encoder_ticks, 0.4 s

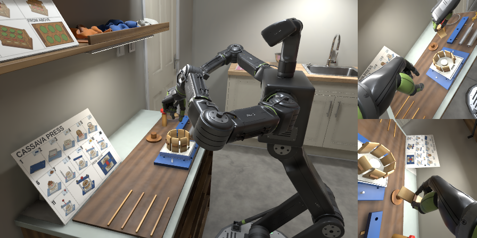R joints 115 47 -121 112 64 -31 15, 541 -135 203, 43 -11 -89, 48 87 12, 9, tips 15 30 125, 15 64 125, 7 45 63, -10 42 57, -21 41 51. L joints 98 55 -77 122 84 -76 43, 430 144 278, -6 -3 -100, -89 46 4, 13, tips 15 -27 125, 15 -67 126, 6 -43 74, -10 -40 66, -22 -39 60. Torso joints 431. Base. Camera 161 1078 699, 25 -88 -40, -96 -27 0
3351,2587,674,3321,2773,1699,2220,9,15,30,125,15,64,125,7,45,63,-10,42,57,-21,41,51,3166,2675,1170,3436,2999,1183,2534,13,15,-27,125,15,-67,126,6,-43,74,-10,-40,66,-22,-39,60,431,0,0,2048

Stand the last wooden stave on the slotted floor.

3178,2565,792,3541,2256,1478,2381,0,17,43,121,17,53,122,7,45,62,-10,42,57,-21,41,51,3234,2416,1126,3288,2989,1038,2795,13,15,-27,125,15,-67,126,6,-43,74,-10,-40,66,-21,-39,60,432,0,0,2048
